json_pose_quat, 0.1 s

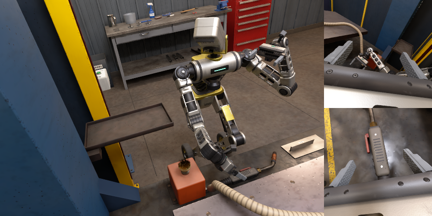R 552 -152 78, 12 64 -76, 99 -2 14, 110. L 345 89 519, 47 -88 -7, -87 -48 12, 110. Camera 1108 -574 917, -82 16 -55, 27 95 -14
{"right": {"position": [0.552, -0.152, 0.078], "rotation": [0.191, -0.652, -0.674, -0.290], "gripper": 0.110}, "left": {"position": [0.345, 0.089, 0.519], "rotation": [0.384, 0.650, -0.336, 0.564], "gripper": 0.110}}

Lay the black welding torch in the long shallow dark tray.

{"right": {"position": [0.552, -0.152, 0.077], "rotation": [0.191, -0.652, -0.675, -0.290]}, "left": {"position": [0.345, 0.089, 0.518]}}
